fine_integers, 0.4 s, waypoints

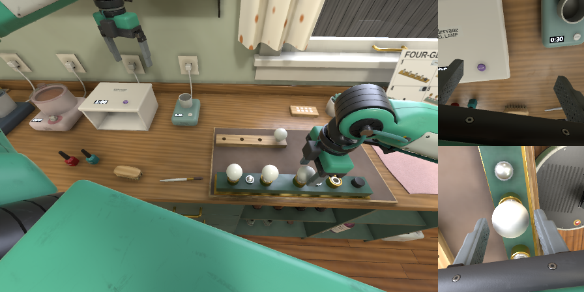R 408 -135 976, 1 0 -100, -96 -28 -1, 55. L 556 468 1119, 0 0 -100, 0 -100 0, 110. Base. Camera 126 25 1368, 58 20 -79, 32 -95 0
40824,-13494,97559,-25155,18778,-144,5489,55577,46808,111930,31402,2,-46,11000,0,0,0

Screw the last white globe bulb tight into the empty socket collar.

42943,-12509,103146,-27893,14383,-137,5989,55556,46822,111908,31410,1,-43,11000,6,0,1
